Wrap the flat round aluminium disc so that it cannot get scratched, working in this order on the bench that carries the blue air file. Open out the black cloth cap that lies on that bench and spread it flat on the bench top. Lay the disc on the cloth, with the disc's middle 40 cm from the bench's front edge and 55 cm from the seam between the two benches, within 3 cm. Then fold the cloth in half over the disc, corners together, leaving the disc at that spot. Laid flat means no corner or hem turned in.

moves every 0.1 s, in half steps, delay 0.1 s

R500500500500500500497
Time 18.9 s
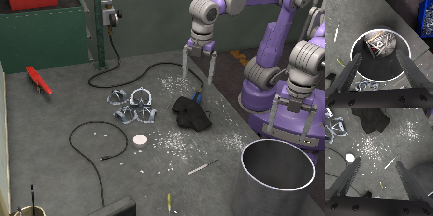C536 R531669519500600500591500458080e614613580 L589670451500600500591500458080e664621520

R498508502504506502500
R494522503509516505490
R489540505515528508500
R485556506521538512493
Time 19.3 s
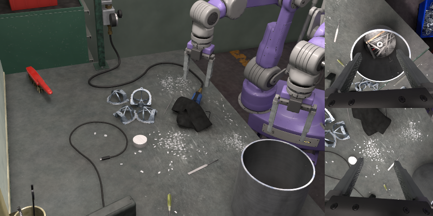C536 R530672520498600505587504451070e614613580 L589670451500600500591500458080e664621520

R481564510526544515500
R481566510528548515494
R483566510529548513500
R485566510527548513493
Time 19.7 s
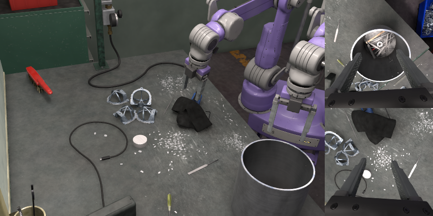C536 R526688522492595529561527426057e605614575 L589670451500600500591500458080e664621520

R485566510526548515500
R485566510528548515493
R485564508528548515500
R485564508528548515494
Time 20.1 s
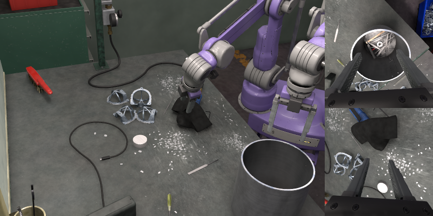C536 R523701524495588548533546418043e597615567 L589670451500600500591500458080e664621520

R489564507526548515500
R489560507525546513497
R491550505521538510500
R494536503515526508500
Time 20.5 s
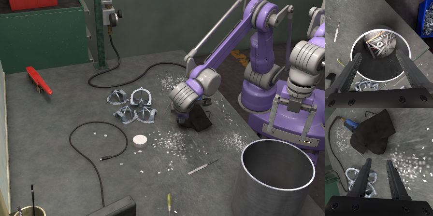C536 R520715526508576565496565424034e582624551 L589670451500600500591500458080e664621520

R498520502509516505500
R500508502
hold
hold
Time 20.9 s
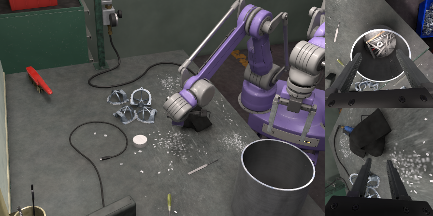C536 R520718526511573568489568428034e579626549 L589670451500600500591500458080e664621520

R500502502
R501520510
R504538521
R503546528
R503544528
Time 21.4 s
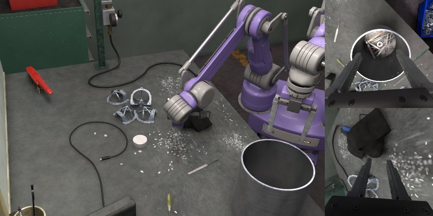C536 R520724529511573568489568428034e578627548 L589670451500600500591500458080e664621520

R505536529
R505526527
R503514525
R503504525
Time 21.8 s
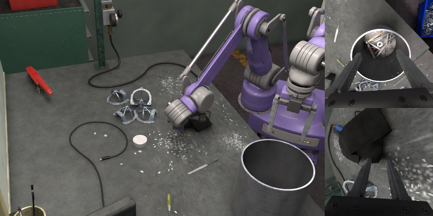C536 R521731535511573568489568428034e577627549 L589670451500600500591500458080e664621520

R504498523
R504494521500500500489
R502496514
R501498508500500500477
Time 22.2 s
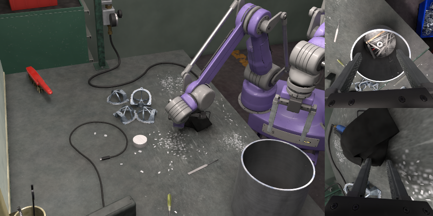C536 R522730540511573567489568428034e578626551 L589670451500600500591500458080e664621520

R501500506
hold
R500500502
R500500502500500500494
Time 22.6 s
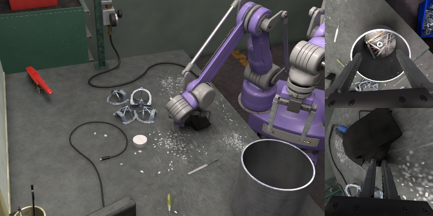C536 R522730541510573567489568428011e579625551 L589670451500600500591500458080e664621520

R500500500500500500494
R500500500
hold
hold
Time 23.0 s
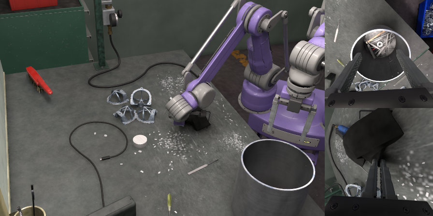C536 R522730541510573567489568428005e579625551 L589670451500600500591500458080e664621520

R500500500500500500490
hold
hold
hold
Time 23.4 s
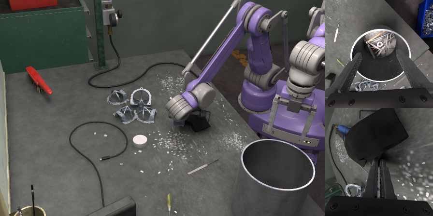C536 R522730541510573567489568428004e579625551 L589670451500600500591500458080e664621520

hold
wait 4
R498486500499506512500
R496472498497512524500
R496458498496516534500
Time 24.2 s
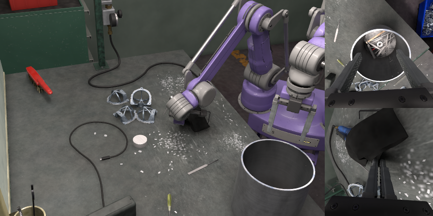C536 R522727541507574566480566428004e581623553 L589670451500600500591500458080e664621520

R494448497495520544500
R494442495495522548500
R497438494492520549500
R495430491490516553500
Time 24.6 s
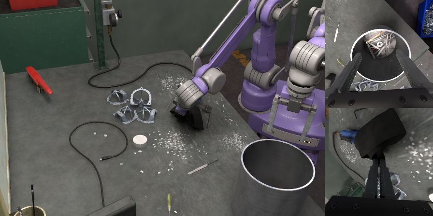C536 R521715540491577563449551430004e592618562 L589670451500600500591500458080e664621520

R495422487490512555500
R494420485490510557500
R492420485488508557500
R486422482487496547500
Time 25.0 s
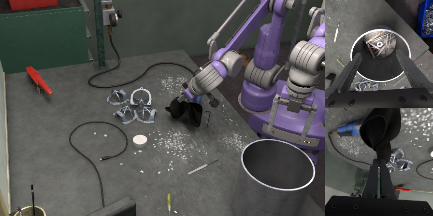C536 R519700537467574559430523432004e601614571 L589670451500600500591500458080e664621520

R480424480490480535500
R473428475494462519500
R467432472495448509500
R461440470497442506500
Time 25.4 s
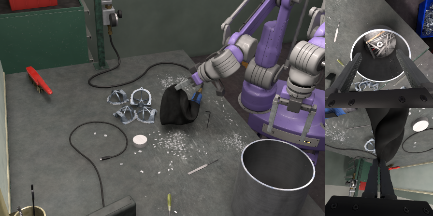C536 R514682532440568541446503416004e612613587 L589670451500600500591500458080e664621520

R458448465497440506500
R450458458498440504500
R445470454498440502500
R439484449498440502500
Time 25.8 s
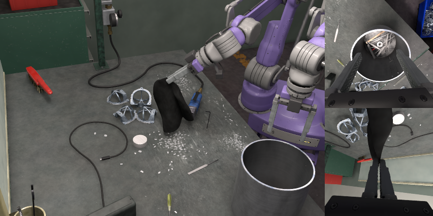C536 R503673523427568509488501401004e620614591 L589670451500600500591500458080e664621520

R436496447500440502500
R432506444500442500500
R432510444498444500500
R434510446498446500500
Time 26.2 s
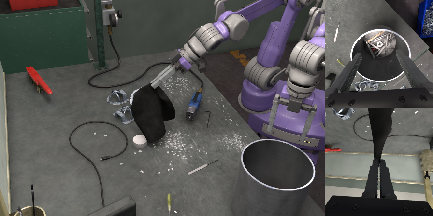C536 R489673511430567478530500405004e618614583 L589670451500600500591500458080e664621520

R437510449500446500500
R439510449500446500500
R440510447500444502500
R447508452500450502500
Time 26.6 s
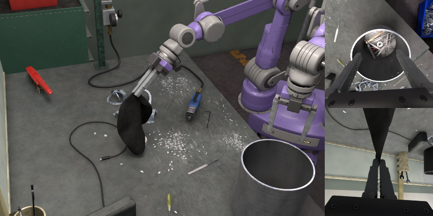C536 R475675500444567452565500424004e604614572 L589670451500600500591500458080e664621520

R460506463500462502500
R478502479500476500500
R493500493
R500500498
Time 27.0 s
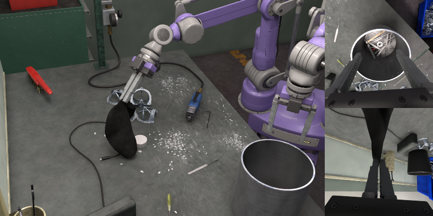C536 R469676495454567442578500437004e595616568 L589670451500600500591500458080e664621520

hold
hold
hold
hold
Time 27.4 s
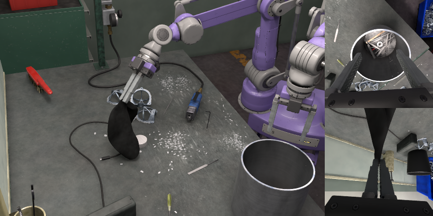C536 R469676495454567442578500437004e594616568 L589670451500600500591500458080e664621520

hold
hold
hold
hold
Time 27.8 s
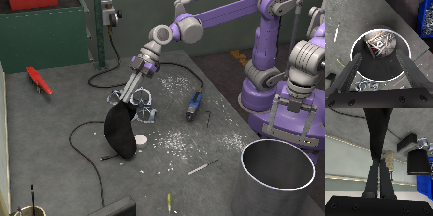C536 R469676495454567442578500437004e594616568 L589670451500600500591500458080e664621520

hold
hold
hold
hold
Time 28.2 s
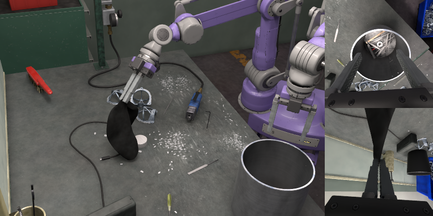C536 R469676495454567442578500437004e594616568 L589670451500600500591500458080e664621520

hold
hold
hold
hold
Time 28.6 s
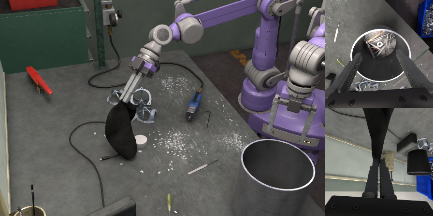C536 R469676495454567442578500437004e594616568 L589670451500600500591500458080e664621520

hold
hold
hold
hold
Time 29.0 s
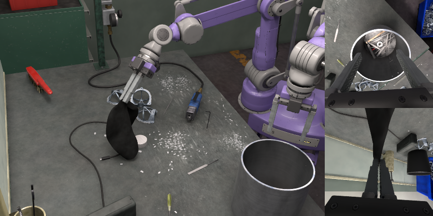C536 R469676495454567442578500437004e594616568 L589670451500600500591500458080e664621520

hold
hold
hold
hold
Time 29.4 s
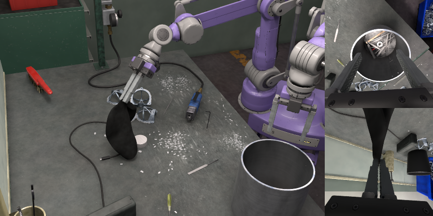C536 R469676495454567442578500437004e594616568 L589670451500600500591500458080e664621520

hold
hold
hold
hold
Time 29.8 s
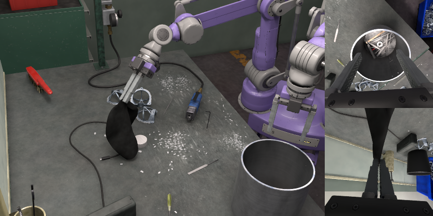C536 R469676495454567442578500437004e594616568 L589670451500600500591500458080e664621520

hold
hold
hold
hold
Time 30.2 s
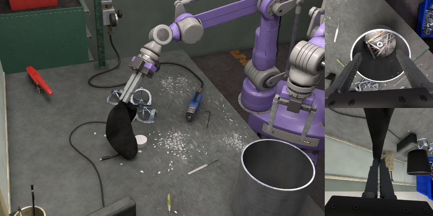C536 R469676495454567442578500437004e594616568 L589670451500600500591500458080e664621520

hold
hold
hold
hold
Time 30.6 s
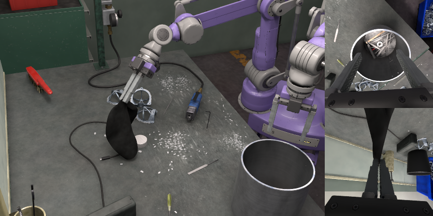C536 R469676495454567442578500437004e594616568 L589670451500600500591500458080e664621520

hold
hold
hold
hold
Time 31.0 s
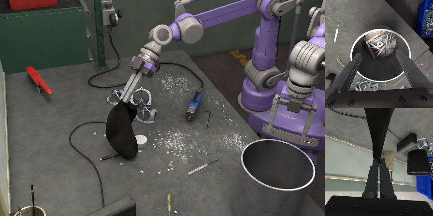C536 R469676495454567442578500437004e594616568 L589670451500600500591500458080e664621520

hold
hold
hold
hold
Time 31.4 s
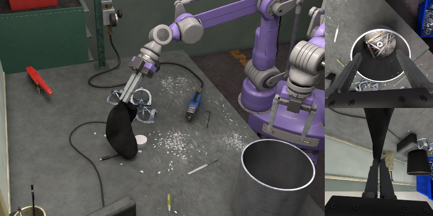C536 R469676495454567442578500437004e594616568 L589670451500600500591500458080e664621520

hold
hold
hold
R502520498
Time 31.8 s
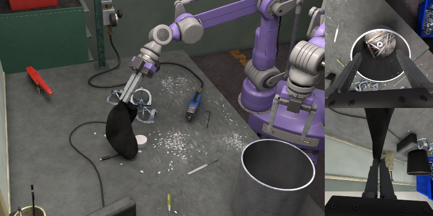C536 R469676495454567442578500437004e594616568 L589670451500600500591500458080e664621520

R506540497
R519550488502500502500
R532550481504500502500
R541546476506500505500
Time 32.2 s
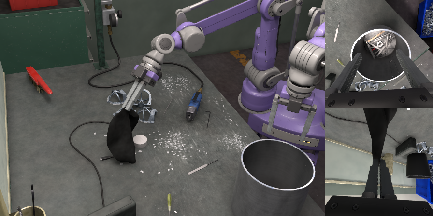C536 R473686493453567443578502437004e595616568 L589670451500600500591500458080e664621520

R543546475506500505500
R543548475506500505500
R541550474508500505500
R539552476509500505500
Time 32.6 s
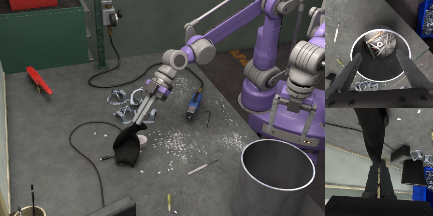C536 R482697487450568446577508437004e597615568 L589670451500600500591500458080e664621520

R539550476508500505500
R545540473506500505500
R552526468506500505500
R556516464506500503500
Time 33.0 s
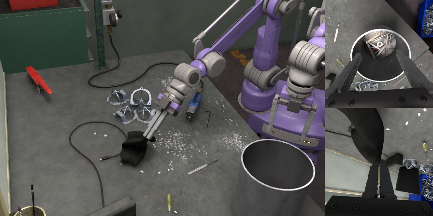C536 R492705481447568450577514437004e598615568 L589670451500600500591500458080e664621520

R558508464504498502500
R558506464504498502500
R558508464504500502500
R554516466504500502500
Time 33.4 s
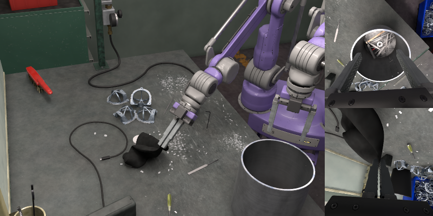C536 R503707474446569451577517438004e599615569 L589670451500600500591500458080e664621520

R550526469506500505500
R541536474506500505500
R535546478508500505500
R528550481508500505500
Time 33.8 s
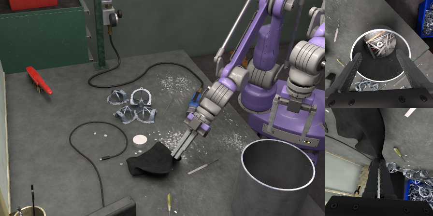C536 R514715468443568455576522439004e597616566 L589670451500600500591500458080e664621520

R526552485508500505500
R526552485506500505500
R526552485506500505500
R524546487506500503500
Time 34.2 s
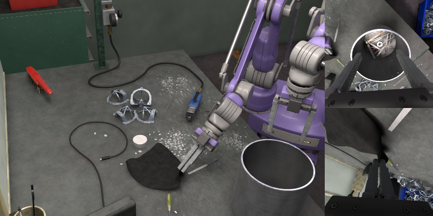C536 R520726464440568458575528440004e593619558 L589670451500600500591500458080e664621520

R519538488506500503512
R515522490
R513506493502500500521
R511500495502500498500
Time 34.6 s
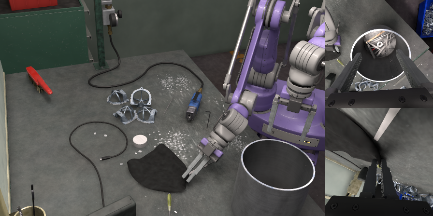C536 R523731462439568459574531440016e592621553 L589670451500600500591500458080e664621520

R511498493501500494500
R515498490502502486500
R522496486504504478500
R524492485505506472500
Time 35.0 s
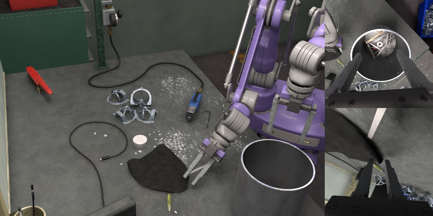C536 R527730460445574462576525440025e593620554 L589670451500600500591500458080e664621520

R522484486508506469500
R513472491510504467500
R504462496510504469500
R500464500509502477500
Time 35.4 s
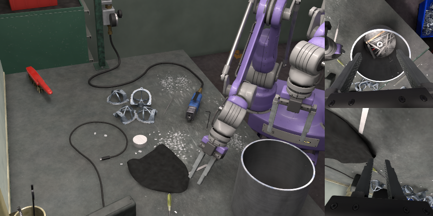C536 R530725458463588469577511438025e593619556 L589670451500600500591500458080e664621520

R500474500506500485500
R500488500503500492500
R500496500
hold
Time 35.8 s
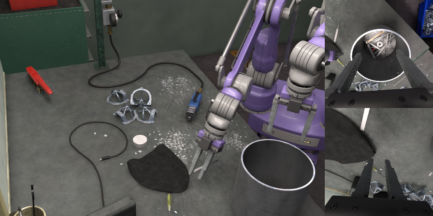C536 R530721458470591472578507438025e593619557 L589670451500600500591500458080e664621520

hold
R490496513506490499503
R477490526511478495509
R463486540517466492500
R454482551523458489506
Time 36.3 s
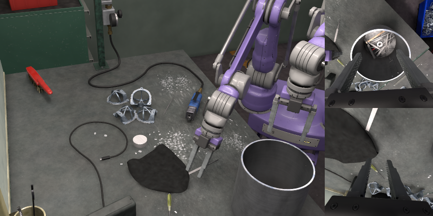C536 R527720461475593474585508447034e592619558 L589670451500600500591500458080e664621520

R449480559526454487500
R449480561525452489506
R449482563525450489500
R447486562525450489506
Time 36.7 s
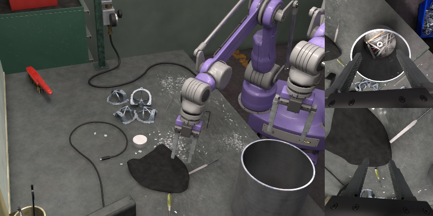C536 R517716473489598484597507476046e588620557 L589670451500600500591500458080e664621520

R445492564523450491500
R445498564519448492506
R442504566510446497500
R442510568504444500506
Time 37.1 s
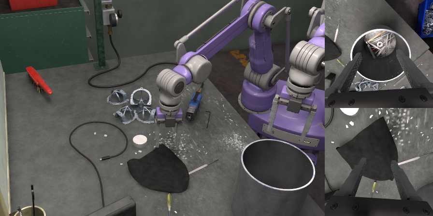C536 R504714488500600499598500520058e580624554 L589670451500600500591500458080e664621520

R442516568502442500500
R440522568500442500506
R442524566500446500500
R447522560500450502500
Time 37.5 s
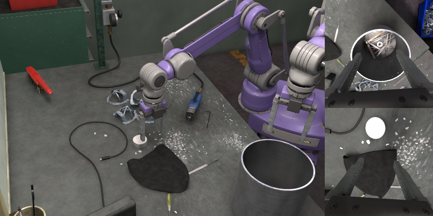C536 R493717501501600500584500554070e576625555 L589670451500600500591500458080e664621520

R461516546500460502500
R472512531502472500500
R486506517502486500500
R495502506500496500503
